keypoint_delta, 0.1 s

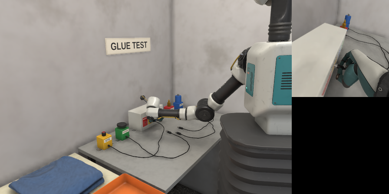R 28 526 1347, -32 91 27, 66 0 75, 2, tips 17 35 106, 18 57 108, 6 45 62, -10 43 56, -22 42 51. Base. Camera 569, -1 25 97, 100 4 0

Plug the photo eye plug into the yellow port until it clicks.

R501500499503500503497500496t501510495i502490495m500500500r500500500l500500500 B500500500
